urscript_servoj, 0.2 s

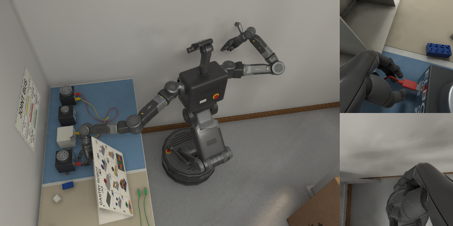R joints 92 118 -44 135 -41 85 -95, 195 -284 315, -3 84 -55, 73 -36 -58, 18, tips 15 24 125, 15 70 125, 7 44 74, -10 41 66, -21 39 59. L joints 110 116 -109 52 -133 85 -26, -72 894 37, 1 57 -82, 94 28 20, 21, tips 15 -28 125, 24 -64 126, 6 -64 125, -10 -40 65, -22 -39 59. Torso joints 278. Base. Camera -1042 827 1652, 53 -30 -79, -46 -89 3
servoj([1.6143, 2.0560, -0.7627, 2.3519, -0.7225, 1.4752, -1.6493]) # right
rq_move(207) # right
set_thumb([0.015, 0.024, 0.125]) # right
set_index([0.015, 0.070, 0.125]) # right
set_middle([0.007, 0.044, 0.074]) # right
set_ring([-0.010, 0.041, 0.066]) # right
set_little([-0.021, 0.039, 0.059]) # right
servoj([1.9262, 2.0164, -1.9098, 0.9129, -2.3205, 1.4841, -0.4563]) # left
rq_move(198) # left
set_thumb([0.015, -0.028, 0.125]) # left
set_index([0.024, -0.064, 0.126]) # left
set_middle([0.006, -0.064, 0.125]) # left
set_ring([-0.010, -0.040, 0.065]) # left
set_little([-0.022, -0.039, 0.059]) # left
set_torso([0.278])
set_base([0.000, 0.000, 0.0000])

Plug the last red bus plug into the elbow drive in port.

servoj([1.6135, 2.0547, -0.7614, 2.3522, -0.7228, 1.4747, -1.6479]) # right
rq_move(206) # right
servoj([1.9215, 2.0256, -1.9049, 0.9281, -2.3213, 1.4825, -0.4589]) # left
rq_move(202) # left
set_thumb([0.015, -0.029, 0.124]) # left
set_index([0.023, -0.064, 0.125]) # left
set_middle([0.006, -0.064, 0.126]) # left
set_little([-0.021, -0.039, 0.059]) # left
set_base([0.000, 0.000, -0.0005])
